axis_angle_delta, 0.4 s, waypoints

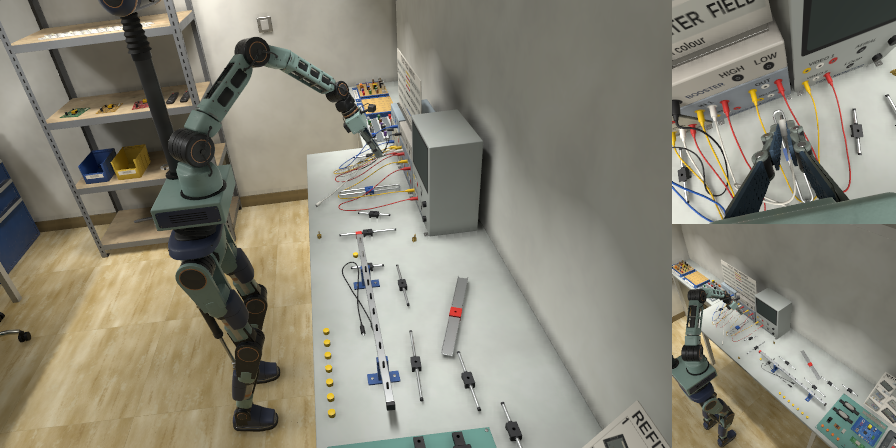R 636 307 185, 47 -6 -88, -10 -99 1, 11. Base. Camera 455 -1410 994, -1 84 -55, 99 -6 -10

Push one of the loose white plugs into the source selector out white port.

position: 6.2 1.2 -5.2; rotation: 0.09 0.00 1.00 6.4; gripper: 0.0
base: 0.0 0.0 0.0
